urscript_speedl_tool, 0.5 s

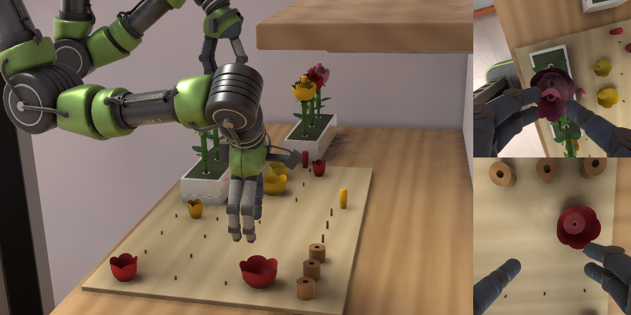R 5 448 1000, -1 100 1, -26 1 -97, 66, tips 0 -42 146, 12 41 146, -12 41 146. L -39 310 1493, 0 100 0, 83 0 -56, 23, tips 0 21 145, 12 -20 146, -12 -19 147. Base. Camera 546, -1 32 95, 100 4 0

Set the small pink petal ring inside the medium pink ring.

speedl(in_tool([0.032, 0.057, 0.042, 0.00, 0.00, 0.00]), a=5) # right
rq_move(121) # right
set_thumb([0.000, 0.000, 0.000]) # right
set_index([0.000, 0.000, 0.000]) # right
set_middle([0.000, 0.000, 0.000]) # right
speedl(in_tool([-0.001, 0.000, 0.000, 0.00, 0.00, 0.00]), a=5) # left
rq_move(239) # left
set_thumb([0.000, 0.000, 0.000]) # left
set_index([0.000, 0.000, 0.000]) # left
set_middle([0.000, 0.000, 0.000]) # left
set_base([0.000, 0.000, 0.000])
